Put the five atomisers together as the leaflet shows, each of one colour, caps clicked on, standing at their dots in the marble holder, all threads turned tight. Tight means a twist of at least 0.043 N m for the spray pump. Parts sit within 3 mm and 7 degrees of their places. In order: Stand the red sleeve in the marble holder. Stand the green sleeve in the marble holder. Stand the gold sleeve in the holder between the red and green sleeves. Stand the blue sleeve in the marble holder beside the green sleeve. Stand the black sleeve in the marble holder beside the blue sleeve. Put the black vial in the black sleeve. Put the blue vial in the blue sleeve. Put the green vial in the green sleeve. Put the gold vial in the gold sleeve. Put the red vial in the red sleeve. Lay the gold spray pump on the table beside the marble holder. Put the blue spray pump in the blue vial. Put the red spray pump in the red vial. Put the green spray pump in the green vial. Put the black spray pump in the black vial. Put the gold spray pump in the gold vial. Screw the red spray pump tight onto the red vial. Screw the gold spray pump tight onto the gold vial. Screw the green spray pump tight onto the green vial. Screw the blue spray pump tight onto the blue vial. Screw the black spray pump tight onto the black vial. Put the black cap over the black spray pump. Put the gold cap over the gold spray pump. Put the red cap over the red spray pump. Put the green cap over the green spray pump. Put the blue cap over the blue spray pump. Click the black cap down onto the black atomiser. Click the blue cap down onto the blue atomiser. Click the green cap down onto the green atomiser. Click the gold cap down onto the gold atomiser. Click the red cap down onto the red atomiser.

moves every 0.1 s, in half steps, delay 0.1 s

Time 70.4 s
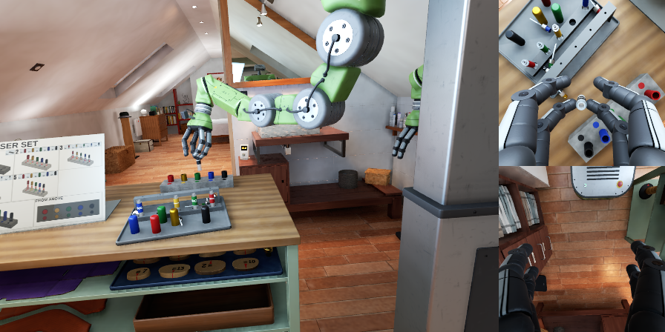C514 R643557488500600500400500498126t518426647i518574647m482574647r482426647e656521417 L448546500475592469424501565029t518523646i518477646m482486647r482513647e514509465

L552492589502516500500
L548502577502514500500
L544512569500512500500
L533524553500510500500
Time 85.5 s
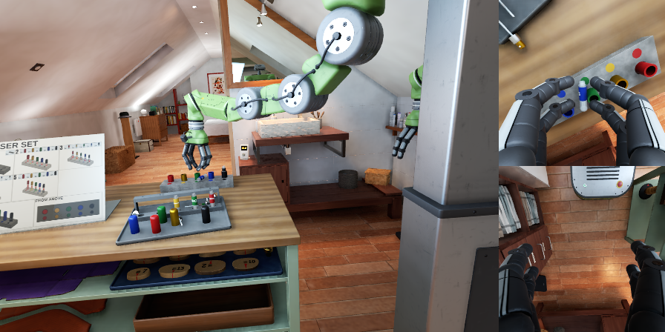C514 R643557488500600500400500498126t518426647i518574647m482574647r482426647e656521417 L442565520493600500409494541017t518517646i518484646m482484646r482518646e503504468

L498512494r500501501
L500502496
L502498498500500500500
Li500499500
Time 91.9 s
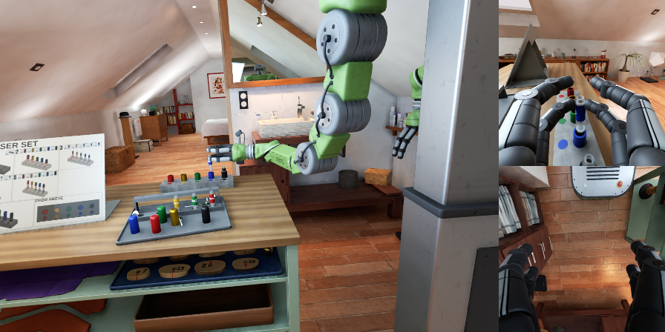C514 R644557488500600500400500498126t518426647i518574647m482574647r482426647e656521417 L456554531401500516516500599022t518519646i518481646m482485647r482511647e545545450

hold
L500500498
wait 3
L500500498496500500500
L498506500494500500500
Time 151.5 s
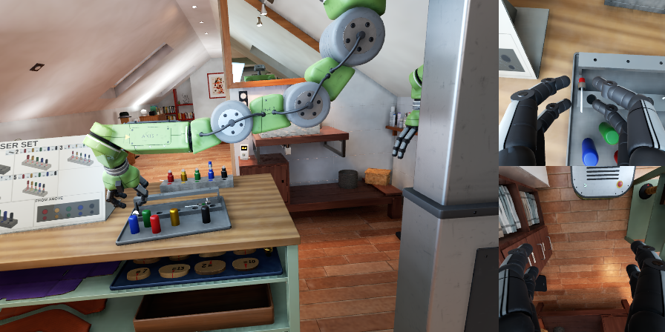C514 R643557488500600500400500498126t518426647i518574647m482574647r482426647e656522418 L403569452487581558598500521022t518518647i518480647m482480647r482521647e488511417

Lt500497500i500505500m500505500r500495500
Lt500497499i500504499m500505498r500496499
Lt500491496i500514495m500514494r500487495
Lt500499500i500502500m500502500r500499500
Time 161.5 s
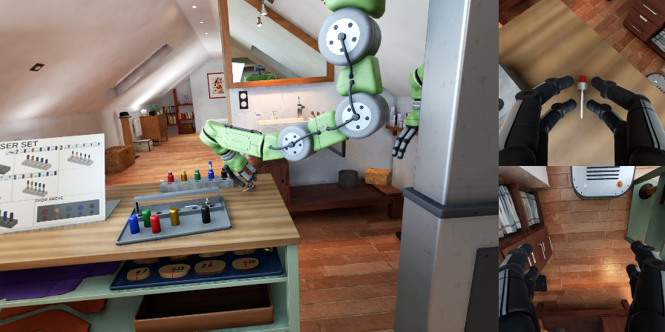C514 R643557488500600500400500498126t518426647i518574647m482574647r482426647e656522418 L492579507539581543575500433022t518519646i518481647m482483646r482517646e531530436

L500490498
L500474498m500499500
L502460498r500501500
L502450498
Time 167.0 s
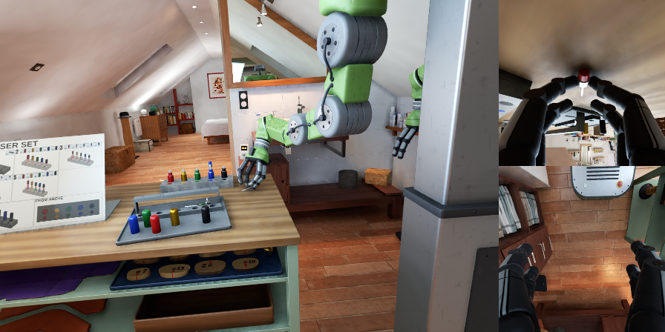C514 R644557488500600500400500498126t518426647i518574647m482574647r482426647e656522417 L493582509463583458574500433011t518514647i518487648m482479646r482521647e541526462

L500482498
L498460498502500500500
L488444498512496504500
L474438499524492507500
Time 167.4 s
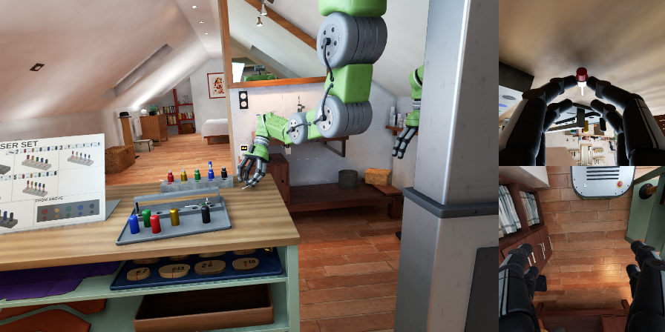C514 R644557488500600500400500498126t518426647i518574647m482574647r482426647e656522417 L492577509462583460574501433011t518513646i518486648m482479646r482521647e541524461

L450440501536486509500
L426448502546482511500
L410458504554478509500
L406466508560478506500
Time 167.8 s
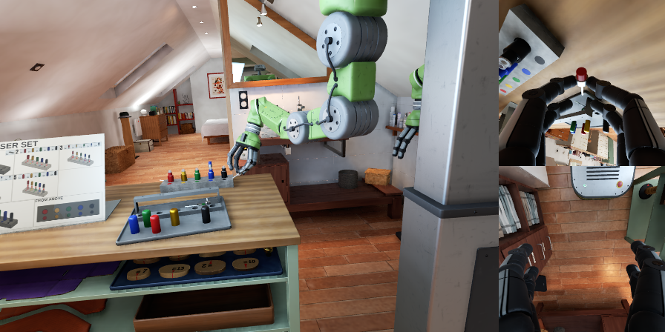C514 R644557488500600500400500498126t518426647i518574647m482574647r482426647e656522417 L482566510460589478579521443011t518513646i518486648m482479646r482521647e539524456

L406470508562476504500
L408474508562476500500
L408474510562478496500
L408476512562478492500
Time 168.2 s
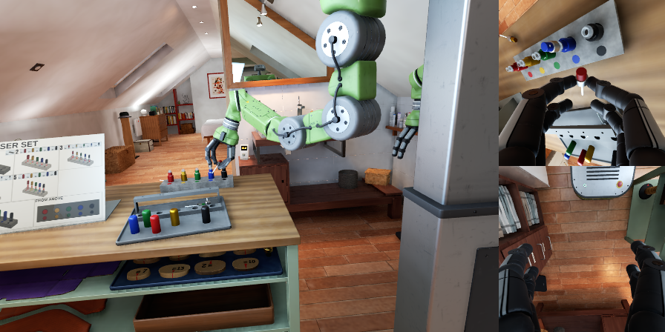C514 R644557488500600500400500498126t518426647i518574647m482574647r482426647e656522417 L459559514460590516587543477011t518513646i518486648m482479646r482521647e530526447

L410478512562478486500
L408478514562480482500
L408478516560482480500
L408478518557484479500
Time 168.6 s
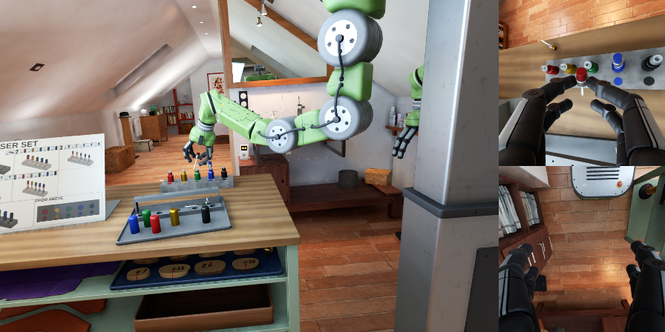C514 R644557488500600500400500498126t518426647i518574647m482574647r482426647e656522418 L441555518464582545592537507011t518513646i518486648m482479646r482521647e522526445

L412482518551486477500
L418488518545490477500
L430500516538492481500
L444512511530494483500
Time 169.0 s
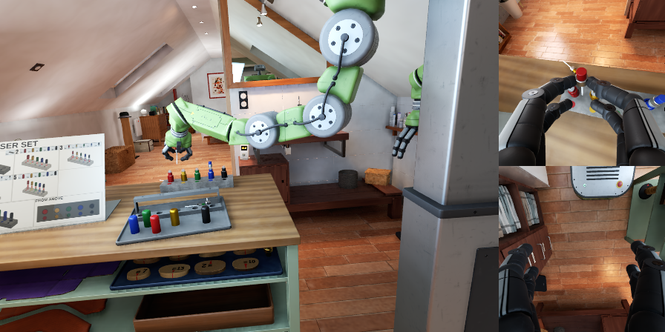C514 R643557488500600500400500498126t518426647i518574647m482574647r482426647e656522418 L422551523471566569595514527011t518513646i518486648m482479646r482521647e508521444

L468524507522496487500
L488530504514498494500
L498522500
L502506498
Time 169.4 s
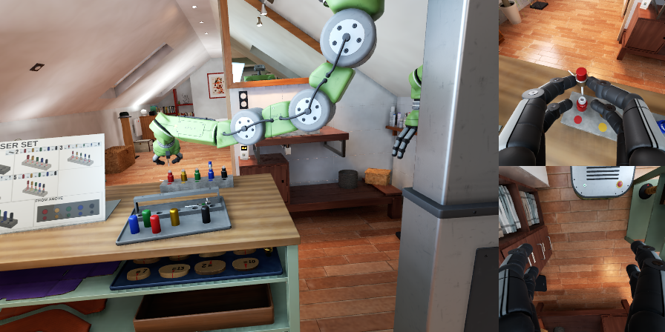C514 R643557488500600500400500498126t518426647i518574647m482574647r482426647e656522417 L413555525474556578595500531011t518512646i518486648m482479646r482521647e500519444

hold
hold
hold
hold
L506504498496500502500e502490502
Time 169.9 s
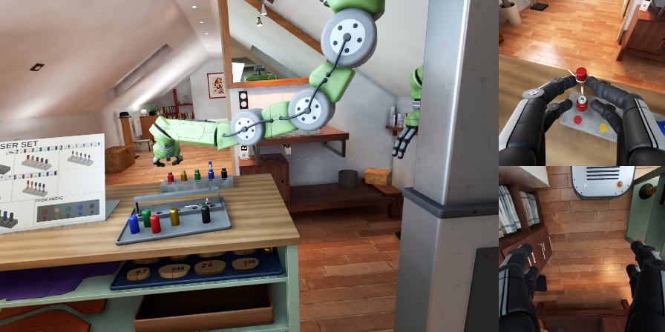C514 R643557488500600500400500498126t518426647i518574647m482574647r482426647e656522417 L413556525474556579595500531011t518512646i518486648m482479646r482521647e500519444

L508508496492500506500e508494502
L506510498e506502502
L504516498498500502500e500506502
L502524498e498506502
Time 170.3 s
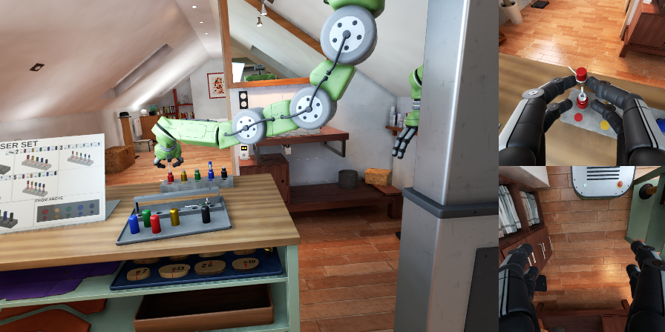C514 R644557488500600500400500498126t518426647i518574647m482574647r482426647e656522417 L413558525472558577595504531011t518512646i518486648m482479646r482521647e501518444

L502538498
L502544498
L502538500
L502526500
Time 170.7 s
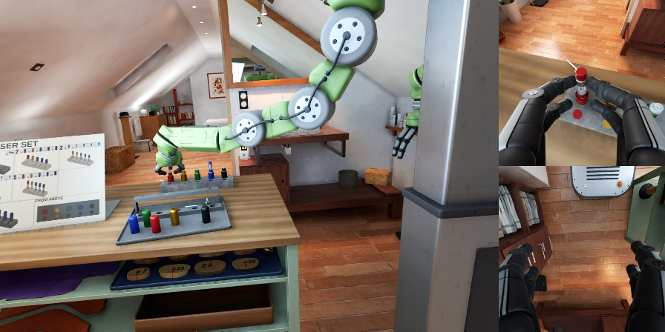C514 R643557488500600500400500498126t518426647i518574647m482574647r482426647e656522417 L413566525472558577595504531011t518512646i518486648m482479646r482521647e500520444

L504512498
hold
L502500498
L502500498
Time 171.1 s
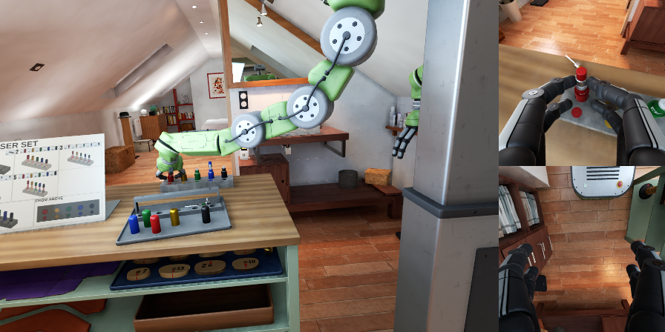C514 R644557488500600500400500498126t518426647i518574647m482574647r482426647e656522417 L413570525472558577595504531011t518512646i518486648m482479646r482521647e500521444

hold
Lt500502501i500510497
Lt500501500i500503499
Li500499500
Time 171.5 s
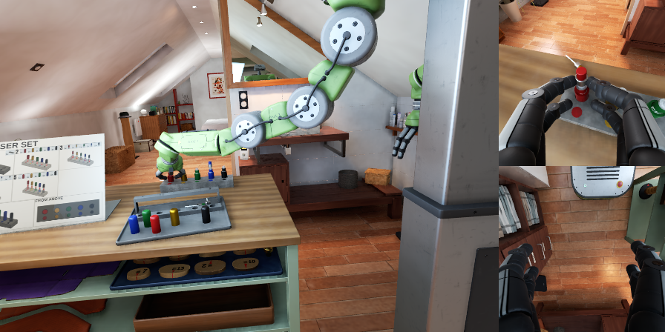C514 R643557488500600500400500498126t518426647i518574647m482574647r482426647e656522417 L413570525472558577595504531011t518513646i518486648m482479646r482521647e500521444

Lt500499499i500497500m500498500r500502500
Lt500500499i500497500m500497500r500503500
Lt500502500i500497500m500496500r500504500
Lt500507500i500494499m500494500r500506500
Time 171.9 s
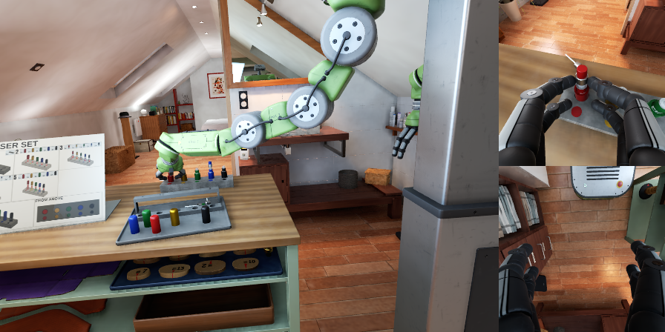C514 R643557488500600500400500498126t518426647i518574647m482574647r482426647e656522417 L414571525472558577595504531015t518515646i518484648m482478646r482522647e500521444

Lt500507500i500492499m500496500r500504500
Lt500506500i500494499m500499500r500501500
Li500497499m500502500r500498500
L502494496m500503500r500496500
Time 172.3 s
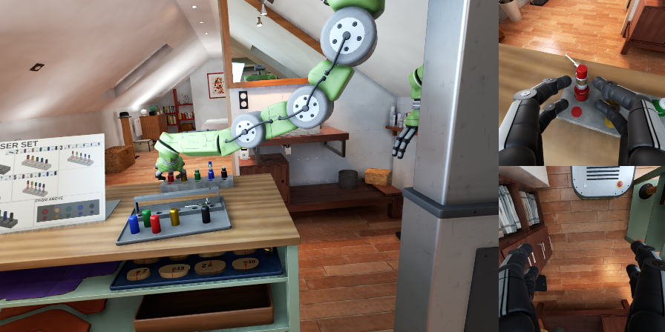C514 R643557488500600500400500498126t518426647i518574647m482574647r482426647e656522417 L413570525472558576595504531028t518522646i518477647m482473646r482527647e500521444

L506480488m500503500
L511464476
L515454468500506500500
L519448459498514498500
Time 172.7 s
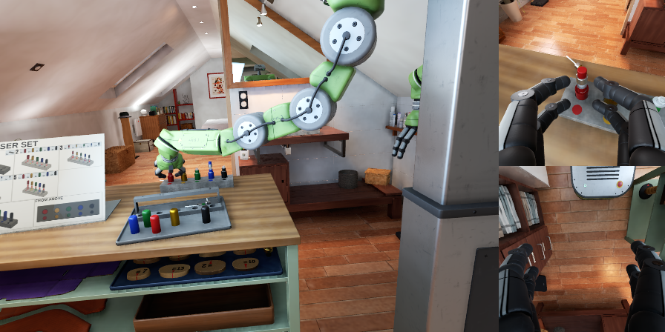C514 R643557488500600500400500498126t518426647i518574647m482574647r482426647e656522417 L415566522473558577595504531030t518523646i518477647m482476646r482523647e503522441

L528458441498522498500
L538476423498530498500
L546490409498536496500
L549498401498542496500
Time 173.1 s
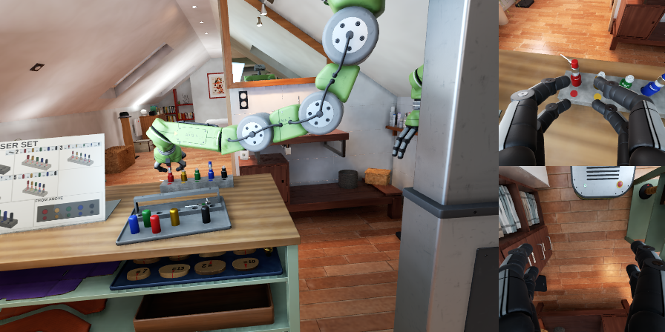C514 R643557488500600500400500498126t518426647i518574647m482574647r482426647e656522417 L422558508487560579599504513030t518523646i518477647m482477646r482523647e504522433

L551504399498544496500
L551506399500544496500
L550506403502542496500
L546506409504540496500
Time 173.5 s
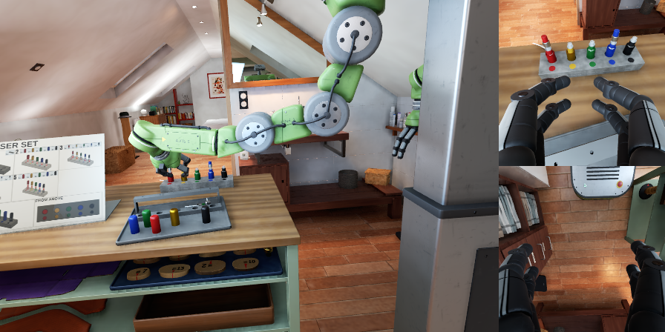C514 R643557488500600500400500498126t518426647i518574647m482574647r482426647e656522418 L432559489509561579599502487030t518523646i518477647m482477646r482523647e502520427

L542508419504536496500
L538514429504530496500
L532522439504526496500
L527530451504522496500
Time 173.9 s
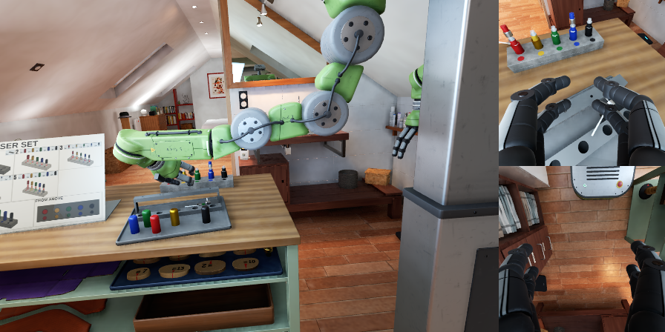C514 R643557488500600500400500498126t518426647i518574647m482574647r482426647e656522418 L441562471530558576593501462030t518523646i518477647m482477646r482523647e499517420

L517534470502516498500
L510536484500510498500
L506522494
hold
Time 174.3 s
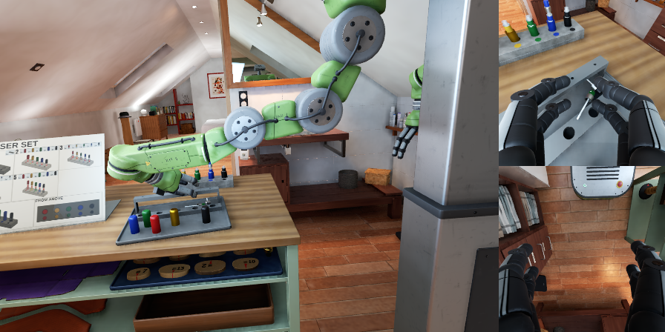C514 R643557488500600500400500498126t518426647i518574647m482574647r482426647e656522418 L445570464541556572587499451030t518523646i518477647m482477646r482523647e494516418

L502498500
hold
Lt500498500i500503500m500502500r500497500
L500498500502500502500t500496500i500505500m500504500r500495500
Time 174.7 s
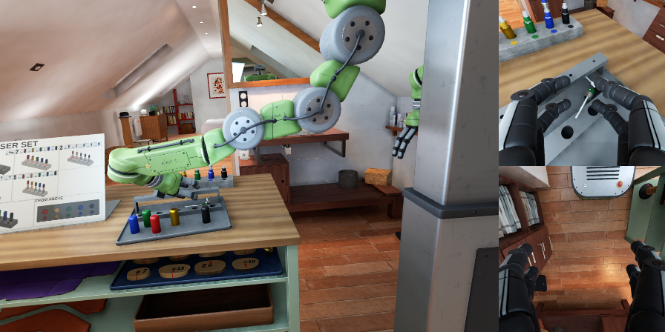C514 R644557488500600500400500498126t518426647i518574647m482574647r482426647e656522418 L445570464541556572587499451030t518523646i518477647m482477646r482523647e494516418

L500500500t500496500r500495500
L500506500t500496500i500505500m500504500r500495500
L502514500t500496500i500505500m500504500r500495500
L502522500t500496500m500504500
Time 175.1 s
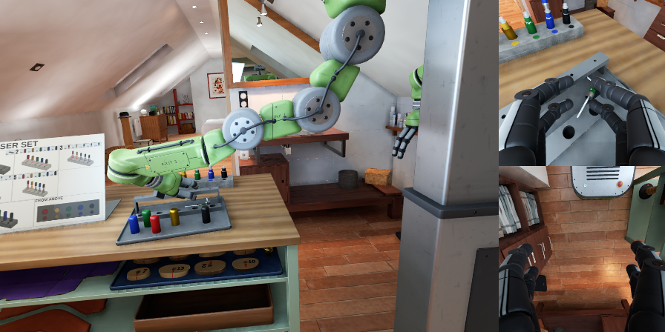C514 R643557488500600500400500498126t518426647i518574647m482574647r482426647e656522418 L445571464540555573587500451021t518519646i518481647m482480646r482518647e494516418

L502524500t500500501i500501500m500501500r500499500
L502520500t500493498i500511496m500510497r500489496
L502516496498498502500t500499500i500501500m500501500r500499500
L506508488496496502500t500494498i500507498m500507498r500493498e516518496
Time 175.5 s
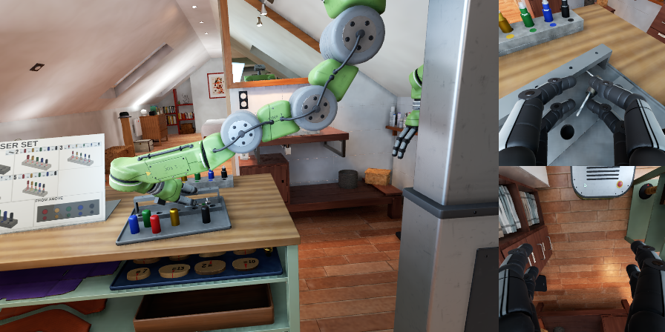C514 R643557488500600500400500498126t518426647i518574647m482574647r482426647e656522418 L445576464540556573587500451009t518513646i518488645m482487645r482511645e493519418

L514502482494494502500t500502501i500496502m500498502r500505502
L514500484494492504500
L510498488494492504500m500498501r500508502
L508498490494492502500
